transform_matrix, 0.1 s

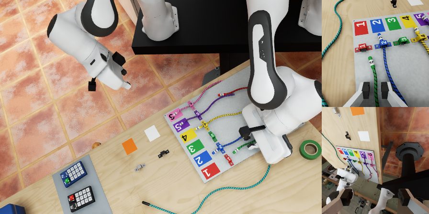R 517 -363 1019, 11 53 -84, -82 -44 -38, 80. L 661 54 852, 28 -62 -73, -91 -42 0, 20. Camera 1003 -4 1793, -43 -24 -87, -13 97 -21
right matrix: 0.569 -0.815 0.105 0.517 -0.727 -0.439 0.529 -0.363 -0.385 -0.378 -0.842 1.019; gripper: 0.080
left matrix: 0.307 -0.909 0.282 0.661 -0.663 -0.417 -0.622 0.054 0.683 0.004 -0.731 0.852; gripper: 0.020

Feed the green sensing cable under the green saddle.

right matrix: 0.569 -0.815 0.105 0.517 -0.726 -0.438 0.529 -0.362 -0.385 -0.378 -0.842 1.019
left matrix: 0.304 -0.909 0.286 0.661 -0.665 -0.417 -0.619 0.053 0.682 -0.002 -0.731 0.845
